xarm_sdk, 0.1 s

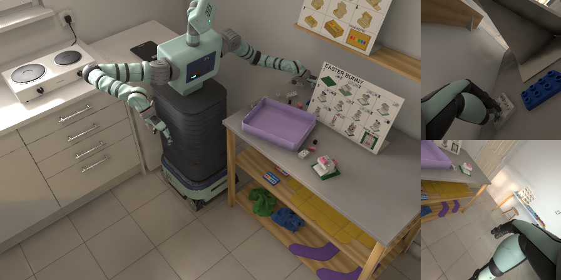R 378 -419 212, 0 0 -100, 99 17 0, 81, tips 13 -10 103, 18 89 104, 3 90 105. L 494 547 20, 37 16 -92, -84 -37 -40, 0, tips 12 -36 104, 18 -42 105, 4 -41 105. Base. Camera 1427 -944 1298, -57 43 -70, 63 77 -5
right.set_servo_cartesian([378.3, -419.1, 212.4, -179.9, 0.0, 99.9])
right.set_gripper_position(850)
right.move_thumb(12.7, -10.5, 103.3)
right.move_index(17.8, 89.1, 104.2)
right.move_middle(3.4, 89.7, 105.2)
left.set_servo_cartesian([493.5, 546.9, 20.4, -156.2, 0.1, -66.3])
left.set_gripper_position(0)
left.move_thumb(12.1, -36.4, 103.8)
left.move_index(18.1, -41.7, 105.3)
left.move_middle(3.7, -40.6, 104.7)
base.move(0.0, 0.0, 0.0)

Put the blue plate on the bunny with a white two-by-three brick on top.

right.set_servo_cartesian([378.2, -419.1, 212.4, -179.9, 0.0, 99.9])
right.move_thumb(12.6, -10.3, 103.3)
right.move_index(17.8, 89.0, 104.3)
right.move_middle(3.4, 89.6, 105.3)
left.set_servo_cartesian([467.5, 538.3, 19.8, -157.4, 0.3, -62.8])
left.move_thumb(13.4, -44.6, 100.3)
left.move_index(17.0, -34.6, 102.3)
left.move_middle(4.2, -38.2, 102.8)
